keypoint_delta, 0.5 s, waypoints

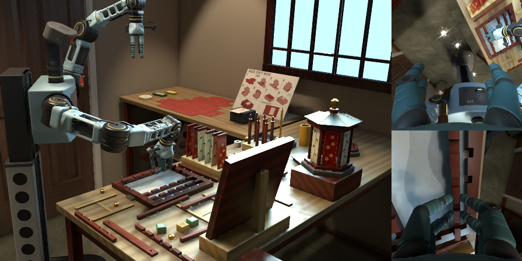R -146 721 1712, -24 95 21, -63 -32 70, 8, tips 18 -13 130, 19 12 129, -19 12 129, -19 -12 130. L -260 261 1947, 0 100 0, 18 0 -98, 112, tips 19 66 131, 19 -66 131, -19 -66 131, -19 66 131. Base. Camera 765, 0 30 95, 100 -2 0

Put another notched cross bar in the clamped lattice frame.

R503508502496498508506504496t500511496i500482491m500481490r500521489 L500500500500500500500500500 B500500500
